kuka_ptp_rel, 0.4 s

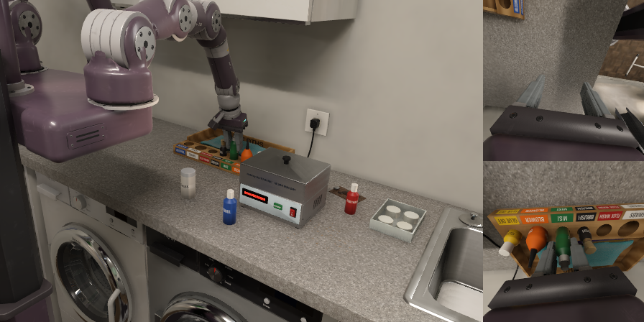R joints -13 77 6 62 -5 19 9, 615 -62 87, 29 4 -96, -16 99 -1, 29. L joints 17 12 46 91 0 32 73, 403 294 255, 0 0 -100, -100 1 0, 70. Torso joints 967. Base. Camera -423 -793 579, 76 51 -40, 57 -82 5

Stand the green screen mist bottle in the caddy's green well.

R: PTP_REL {A1 -0.02, A2 1.47, A3 -0.09, A4 -1.25, A5 -0.05, A6 -0.12, A7 0.07}
R: GRIP(26.5)
